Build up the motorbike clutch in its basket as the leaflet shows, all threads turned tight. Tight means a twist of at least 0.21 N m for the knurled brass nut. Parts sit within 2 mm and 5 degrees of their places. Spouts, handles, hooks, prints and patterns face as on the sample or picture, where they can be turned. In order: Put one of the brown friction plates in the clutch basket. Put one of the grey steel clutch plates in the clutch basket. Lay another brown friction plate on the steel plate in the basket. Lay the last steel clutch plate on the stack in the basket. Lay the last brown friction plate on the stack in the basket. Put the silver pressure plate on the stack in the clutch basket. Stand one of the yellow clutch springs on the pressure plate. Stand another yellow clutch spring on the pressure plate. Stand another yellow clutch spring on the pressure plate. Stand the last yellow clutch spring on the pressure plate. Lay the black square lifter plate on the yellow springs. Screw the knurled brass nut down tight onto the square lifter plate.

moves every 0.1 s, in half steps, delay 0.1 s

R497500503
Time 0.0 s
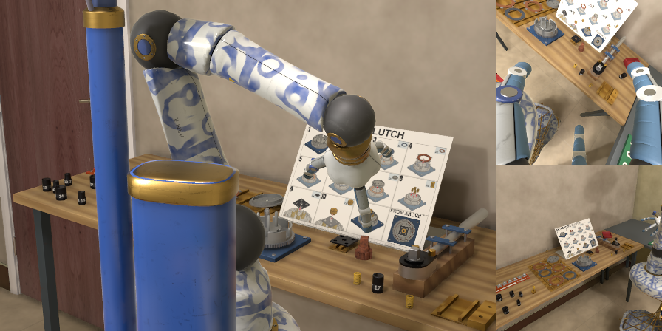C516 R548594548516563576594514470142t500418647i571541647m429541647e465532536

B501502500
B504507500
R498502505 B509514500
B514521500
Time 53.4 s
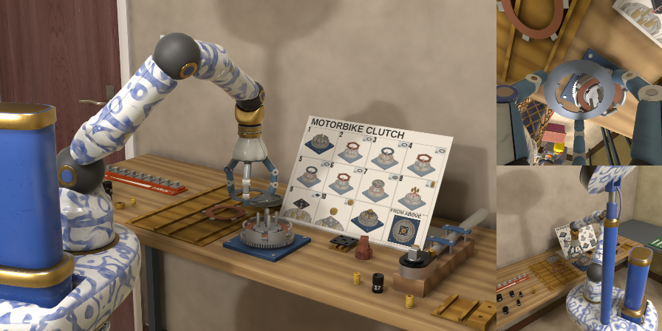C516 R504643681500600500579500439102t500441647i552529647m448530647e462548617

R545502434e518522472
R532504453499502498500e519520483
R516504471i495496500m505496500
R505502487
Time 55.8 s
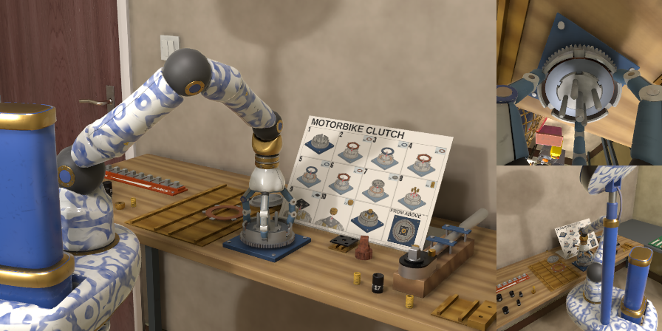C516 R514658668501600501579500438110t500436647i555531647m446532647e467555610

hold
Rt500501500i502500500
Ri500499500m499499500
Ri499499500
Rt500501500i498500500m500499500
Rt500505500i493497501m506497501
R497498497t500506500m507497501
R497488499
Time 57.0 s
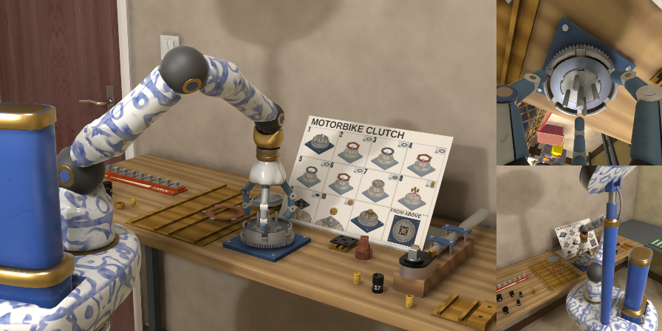C516 R513650669496600504578506438110t500436647i554531648m446532648e465554607

R467470549516498521500t500480496i519511495m482510495e530534504
R459486562514498522500
R456494563514498522500
R456498563516498521500t500498499
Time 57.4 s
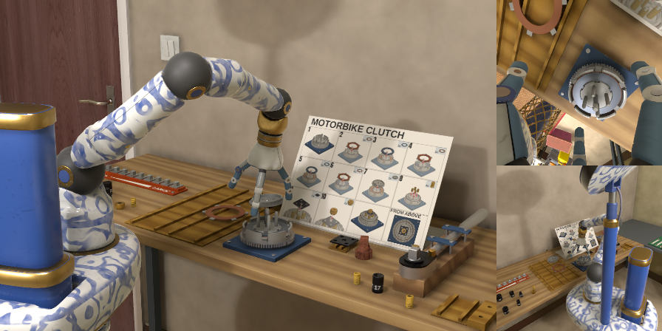C516 R506644680479597515577526441142t500413644i575543643m425544643e470558608

R458500564516500521500m499500500
R456504563516500521500e542552521
R456504563516498521500
R458506562518498521500
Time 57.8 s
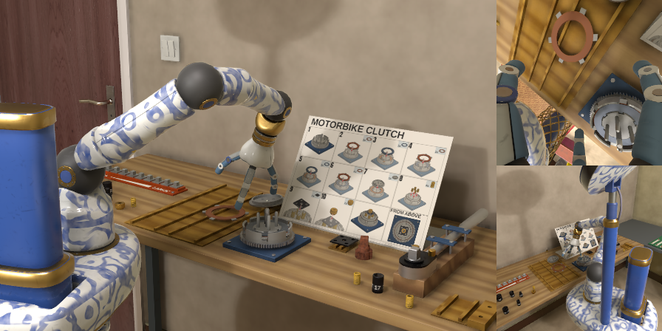C516 R496644695464590525572544446142t500412643i576544643m424544643e476566612

R458512562518498521500
R458518562518500521500
R458522562516500521500e537568530
R460528557516498521500
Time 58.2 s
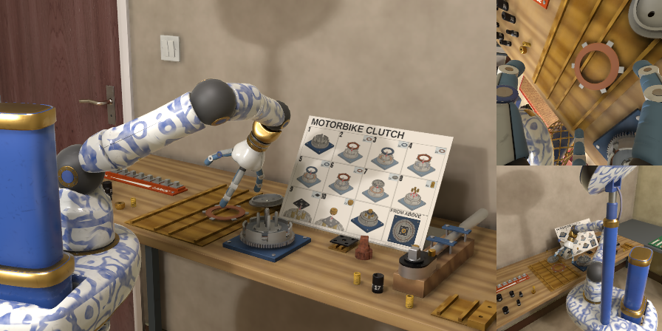C516 R488646708451580534565560453142t500412643i576544643m424544643e481573616

R462530554517498519500
R471526539513500514500
R480518524508500509500
R489510509
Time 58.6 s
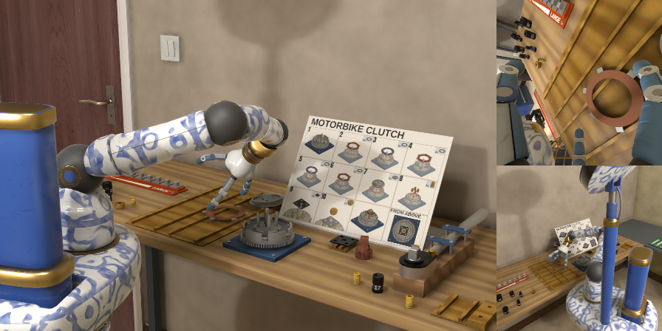C516 R481652720440569541556573460142t500412643i576544643m424544643e486585621

hold
R497500497
hold
R497502499
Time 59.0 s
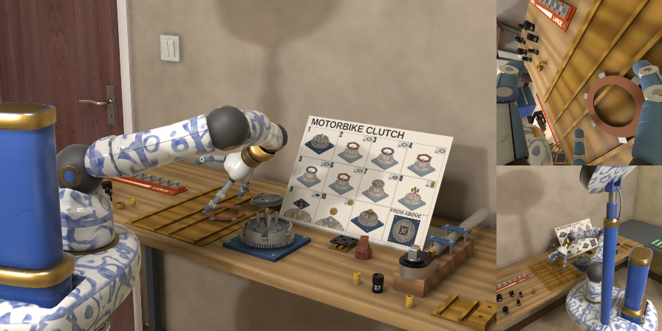C516 R480653722439567543555574462142t500412643i576544643m424544643e487587621

R498510496503502501500
R500518496
R502526495503504501500
R502530495
